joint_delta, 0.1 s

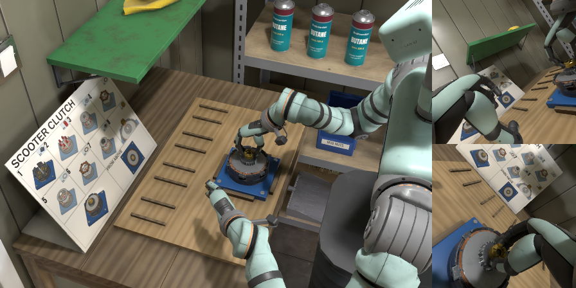R joints 20 24 -25 130 52 -124 83, 411 -152 104, -1 1 -100, 100 1 -1, 20, tips 13 22 104, 20 55 105, 5 55 105. L joints 14 37 -36 122 25 -33 43, 430 51 116, 36 -54 -76, -72 36 -60, 33, tips 13 -8 92, 13 -70 92, 6 -37 62. Torso joints 277. Base. Camera 155 795 1043, 26 -69 -68, -94 -35 0

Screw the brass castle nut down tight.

R489340509458377299697485t501506499i499498499m500499499 L501500500498500501500501t500501500i500500500m500500500 B500500500
